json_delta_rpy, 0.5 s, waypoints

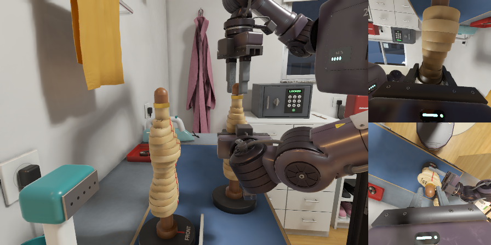R 480 -29 322, 0 0 -100, -18 98 0, 34. L 471 -38 202, -35 -94 0, 94 -35 0, 55. Base. Camera 731 435 350, -23 -95 -21, -97 24 -2

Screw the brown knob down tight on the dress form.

{"right": {"position": {"x": -0.5, "y": 0.5, "z": -0.3}, "rotation": {"roll": 0.2, "pitch": 0.0, "yaw": 36.8}}, "left": {"position": {"x": 0.3, "y": 0.5, "z": -0.5}, "rotation": {"roll": 0.1, "pitch": 0.0, "yaw": 0.0}, "grip": 0.41}, "base": {"forward": 0.0, "left": -0.1, "turn_left": 0.0}}
